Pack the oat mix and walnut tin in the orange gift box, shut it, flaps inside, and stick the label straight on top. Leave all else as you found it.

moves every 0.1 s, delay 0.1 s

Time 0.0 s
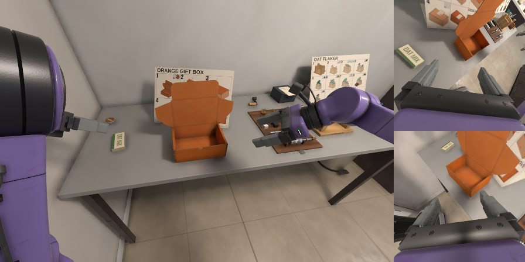C542 R548584343430564531537495593094e623554250 L425580345561563547576469443094e458514279

hold
R500498500 L500498500
R500492500e500492500 L500492500e500492500
R500484500e500484500 L500484500e500484500
R500475500e500476500 L500476500e500476500
R500470499e499473500 L500470499e500473498
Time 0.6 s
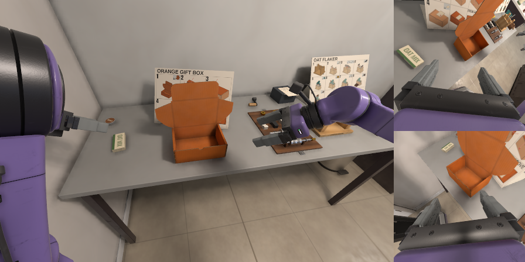C542 R548584343429564531537495593094e623554250 L425580345561563547576469443094e458514279

R500469500e499472500 L500469499e500473497
R500472500e500474500 L500472500e500474498
R500474500e500475500 L500474500e500475499
R500475500e500476500 L500475500e500475500
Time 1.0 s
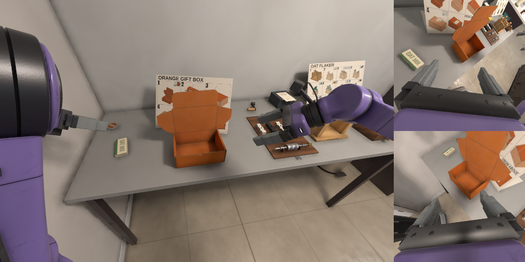C541 R548582343430564531537495593094e623553250 L425578345561563547576469443094e458514278

R500475500e500475500 L500475500e500475500
R500476500e500475500 L500476500e500475500
R500476500e500475500 L500476500e500475501
R500476500e500475500 L500476500e500475501
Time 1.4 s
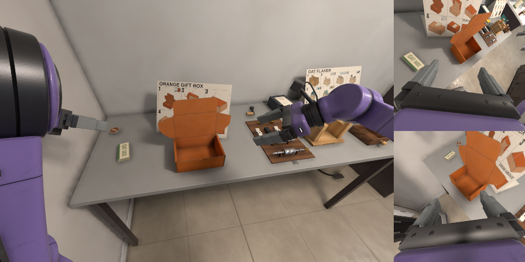C542 R548582343430564531537495593094e623554250 L425578345561563547576469443094e458514278

R500479500e501476500 L500479500e500476503
R500486500e501482500 L500486500e500481504
hold
hold
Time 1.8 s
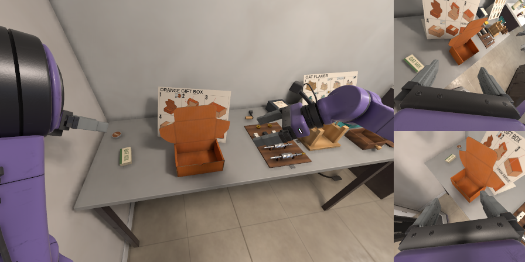C541 R548584343430564531537495593094e623554250 L425580345561563547576469443094e458514279

hold
hold
hold
hold
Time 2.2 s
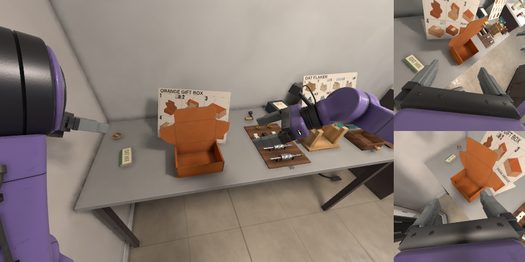C542 R548584343430564531537495593094e623554250 L425580345561563547576469443094e458514279

R499500499499500499500
R498503497497501498500e499501502
R496507494495501496500e499503504
R495511491492503493500e499506506
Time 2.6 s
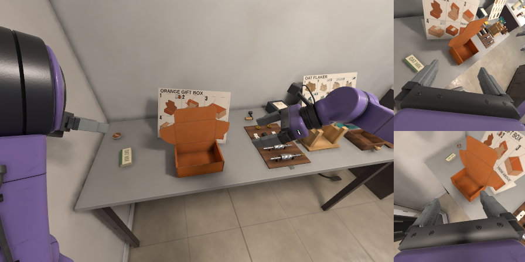C542 R548585342431565531538497593094e623554250 L425580345561563547576469443094e458514279

R496513490489505490500e498507509
R498514491488509487500e497509512
R501514493488514485500e496510513
R504512496489519484500e495512515
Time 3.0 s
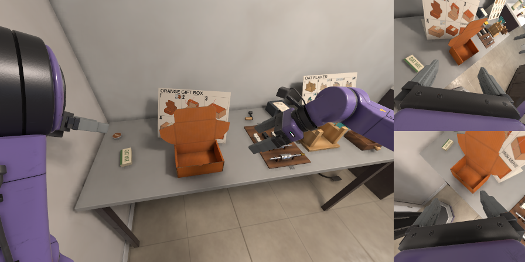C542 R547590339442577526544503590094e623557253 L425580345561563547576469443094e458514279

R508508500491525484500e495514515
R512502505494530486500e495515515
R515496509498535489500e495516514
R517490511502538493500e495517513
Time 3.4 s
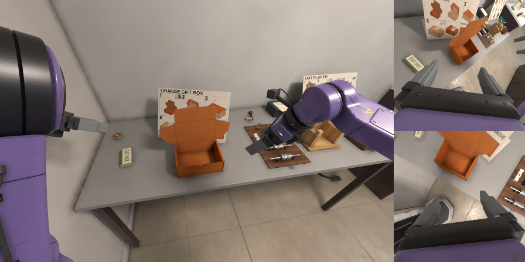C542 R550592339466589532570502571094e621561258 L425580345561563547576469443094e458514279

R518485512505539496500e495516512
R518482512507538499500e496515510
R517481511508536502500e496514509
R515483509509531504500e497514507
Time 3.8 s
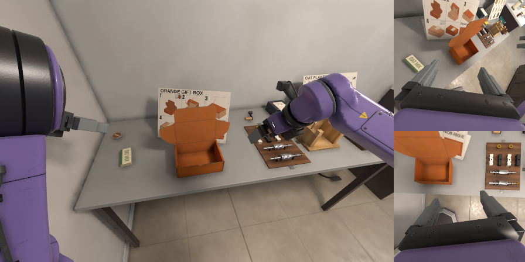C542 R557586344491587549597496525094e619568263 L425580345561563547576469443094e458514279

R513485507508525505500e497512506
R510489505506517504500e498506503
R506494502503510502500e499504502
Re499500501
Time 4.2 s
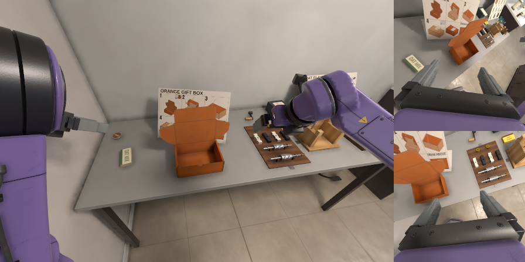C541 R561582346499582557600500501094e618571264 L425580345561563547576469443094e458514279

hold
R499500500
hold
hold
hold
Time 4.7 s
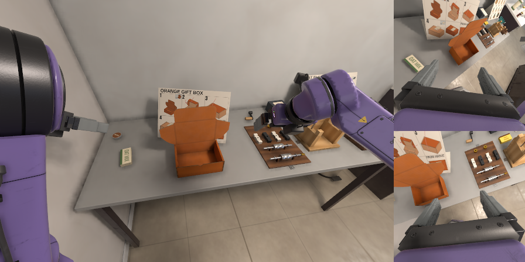C542 R561581346500582557600500499094e618571265 L425580345561563547576469443094e458514279

L502502504
L505505512501499499500e496500502
L509509523502499498500e491499504
L514512534504498497500e487499504
L521515543505497496500e485500506
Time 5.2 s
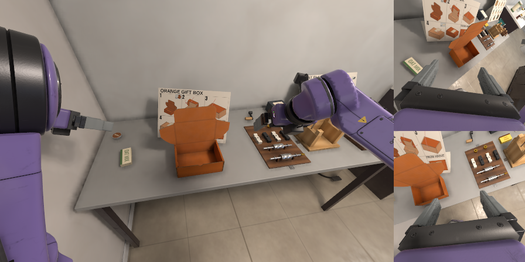C541 R561582346500582557600500499094e618571265 L427583352562561549576469443094e455514280

L529516551506496496500e482501507
L537515556507495495500e479501507
L546511560508494494500e477501507
L554506561508493493500e475502507
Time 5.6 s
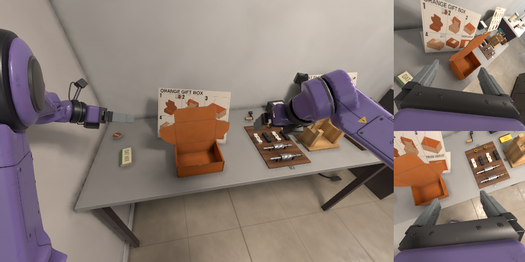C542 R561582346500582557600500499094e618571265 L437588368563554555576468444094e450514282

L561498560508491492500e474502507
L565488556508490491500e473503506
L568477550507489489500e472504505
L567465542506489489500e472505504
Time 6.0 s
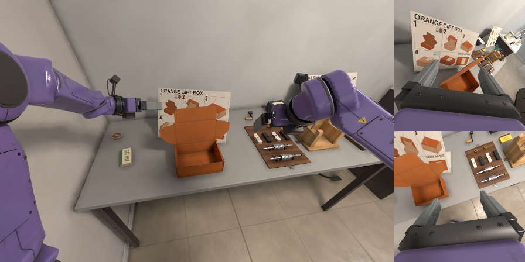C542 R561582346500582557600500499094e618571265 L459587389562542566578465448094e441516285

L563455534504489488500e472505502
L556446525503489488500e473505501
L548442517501489488500e473505500
L539440509499490488500e475505500
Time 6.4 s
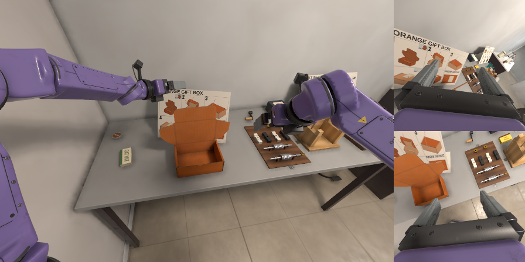C542 R561582346500582557600500499094e618571265 L483569402557529577579455459094e429518287

L531441503498492489500e478505499
L522446499498494490500e481505499
L516453496498495492500
L510463495497496493500
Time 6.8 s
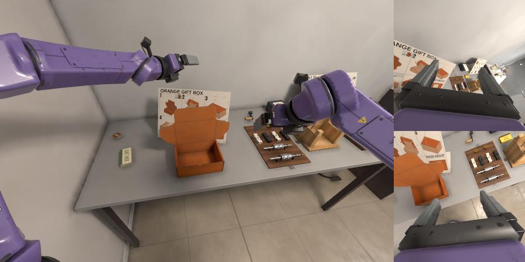C542 R561582346500582557600500499094e618571265 L492551403554525581576445466094e423519287

L506473496498498495500
L503485497
hold
hold
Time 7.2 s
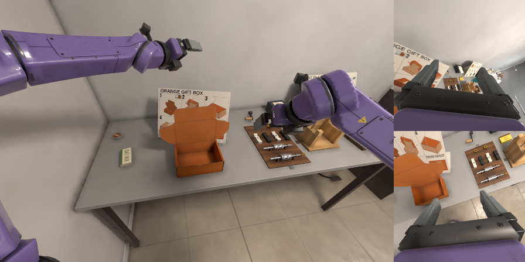C541 R561582346500582557600500499094e618571265 L494542401553524581574440470094e419521287

hold
hold
L501501500
L504506499499500501500
L511515496497502504500
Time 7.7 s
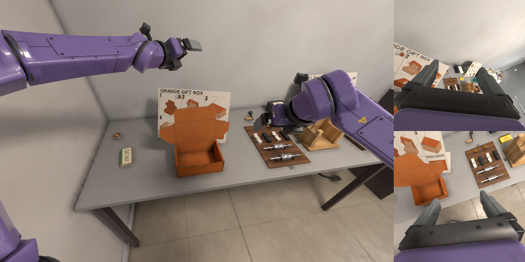C541 R561582346500582557600500499094e618571265 L494542401553524581574440469094e419521287

L521528490495504508500
L530541484493506512500e500512516
L537552478491508516500e502515520
L540558471490510519500e499522526
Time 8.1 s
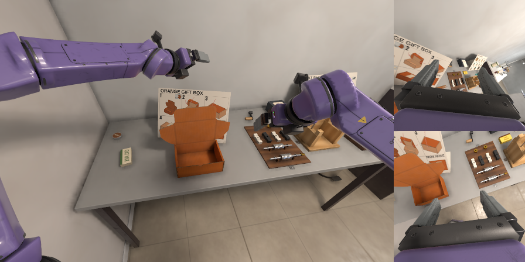C542 R561582346501582557600500499094e618571265 L502553398554535577579446469094e420522289

L540559464490512521500e499526528
L538556457491513522500e498530529
L532550454493513522500e498534529
L525540454495513522500e497537528
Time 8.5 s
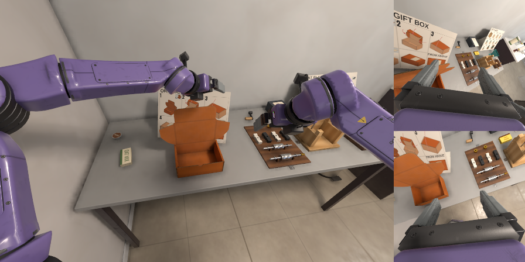C542 R561582346500582557600500499094e618571265 L516574385552557564586464463094e420531299

L515530457496512521500e495541526
L505520462497511519500e494542523
L495512468498508517500e494543520
L485504475499505514500e492542516
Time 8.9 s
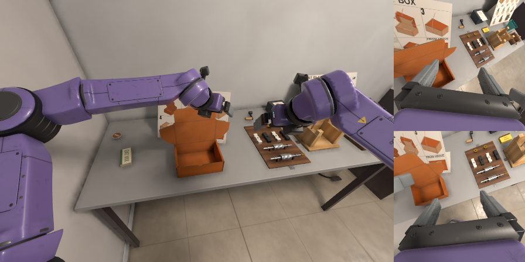C542 R561582346500582557600500499094e618571265 L521584370544572555586484452094e419544308

L478499480499502512500e491541512
L472496486499500510500e491539509
L469495490498498508500e491535506
L468495493497496506500e492531504
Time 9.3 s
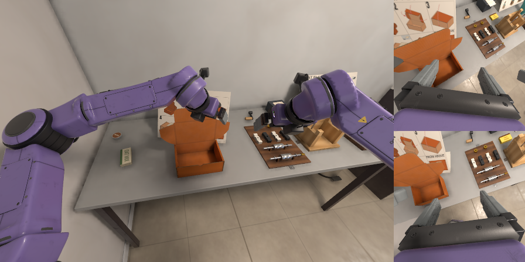C542 R561581346500582557600500499094e618571265 L513583363534578553586497449094e415559313

L469496494497495505500e493526502
L473497495497495504500e495521501
L479498497498496503500e496515500
L486499498e498510500
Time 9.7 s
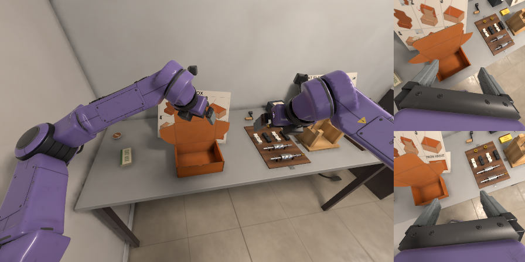C542 R561582346500582557600500499094e618572265 L502582361527581552589500454094e412570314

L493500499499499501500
hold
hold
hold
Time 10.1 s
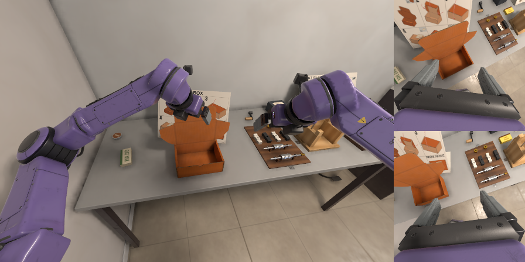C542 R561582346500582557600500499094e618571265 L499582361525582551590500456094e411572313

B501500499
B506500490
B514500474
R502500501 L502500501 B524499455
L505501503 B532498441
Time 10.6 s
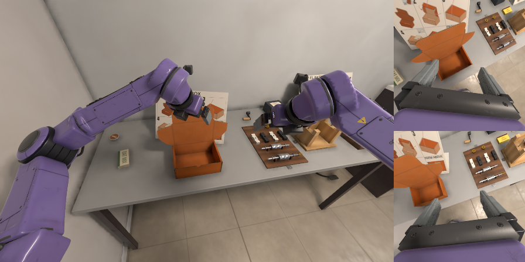C541 R561581346501582557600499499094e619572266 L499582361526582552590500455094e412572315

R505502503 B537498431
R504502501 L504501502 B539497428
B539497428
B536498434
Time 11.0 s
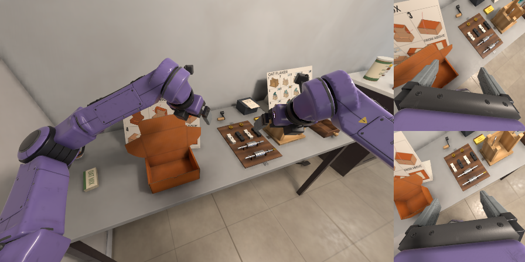C542 R561582346500582557600500499094e618571264 L500582360525582551590500455094e412572313

B530498446
B522499460
R498498499 L498499498 B512499478
R497498498 L497499497 B508500498
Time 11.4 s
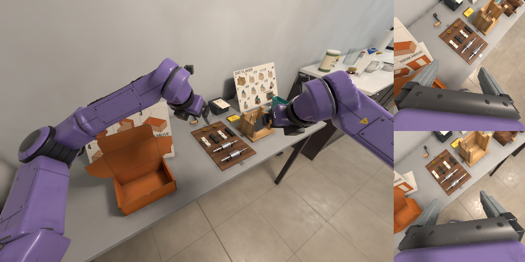C542 R561582346500582557600500499094e618572263 L500582360525582551590500455094e411572313

L495498497 B515500513
R496499499 B529500527
L499502505 B544501540
R501505510 L501505509 B555502551
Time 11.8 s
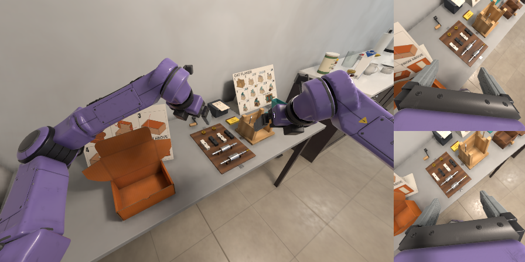C541 R561581347501581558600500499094e619572267 L499581361526581552590500456094e412572316

B562503557
R497500503 B565503559
R496498498 B564503558
B559503553
